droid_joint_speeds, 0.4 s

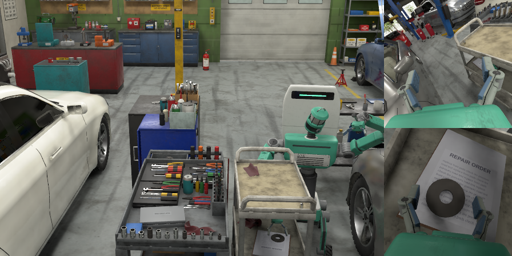R joints 63 24 115 59 40 48 33, 793 -251 39, 70 8 -71, 11 -99 0, 103. L joints 146 46 80 99 -92 -52 -148, 549 199 680, 89 -38 -26, -44 -88 -19, 116. Torso joints 11. Base. Camera 3265 -427 1643, -93 -15 -33, -16 99 0

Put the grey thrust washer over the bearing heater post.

[-0.02, -0.07, -0.02, -0.15, 0.00, -0.10, -0.03, 0.12, 0.00, 0.00, 0.00, 0.00, 0.00, 0.00, 0.00, 0.00, 0.000, 0.000, 0.000, 0.000]
